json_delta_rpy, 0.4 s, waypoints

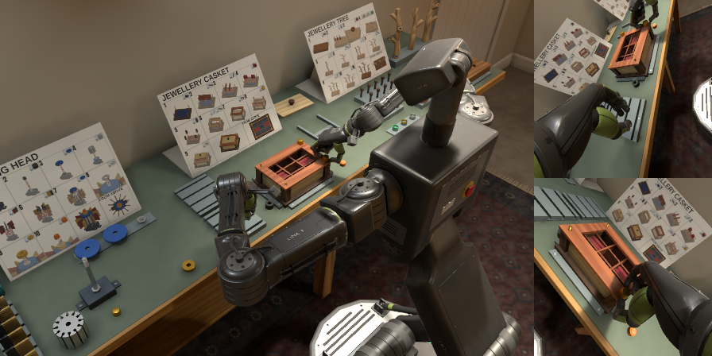R 414 -92 80, 5 7 -100, 92 38 7, 14, tips 17 27 107, 17 66 108, 7 44 71, -10 40 63, -22 39 56. L 370 278 124, -1 -1 -100, -64 77 0, 13, tips 15 -33 124, 23 -61 125, 6 -61 126, -9 -40 66, -21 -39 59. Base. Camera -391 886 1125, 56 -50 -67, -67 -74 -1

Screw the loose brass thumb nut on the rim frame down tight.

{"right": {"position": {"x": 1.4, "y": 0.3, "z": 2.1}, "rotation": {"roll": -1.6, "pitch": -2.3, "yaw": 30.7}, "thumb": {"thumb_x": 0.4, "thumb_y": -0.2, "thumb_z": 0.1}, "index": {"index_x": 0.0, "index_y": -0.1, "index_z": 0.0}, "middle": {"middle_x": -1.0, "middle_y": -0.8, "middle_z": 2.8}, "ring": {"ring_x": 0.0, "ring_y": 0.0, "ring_z": 2.4}, "little": {"little_x": 0.6, "little_y": 0.0, "little_z": 2.5}}, "left": {"position": {"x": 0.3, "y": 0.0, "z": 0.0}, "thumb": {"thumb_x": -0.1, "thumb_y": 0.5, "thumb_z": 0.2}, "index": {"index_x": 0.5, "index_y": -0.5, "index_z": 0.5}, "middle": {"middle_x": 0.0, "middle_y": 0.2, "middle_z": -0.1}, "ring": {"ring_x": 0.0, "ring_y": 0.0, "ring_z": 0.1}, "little": {"little_x": 0.2, "little_y": 0.0, "little_z": 0.1}}, "base": {"forward": 0.0, "left": 0.1, "turn_left": 0.0}}
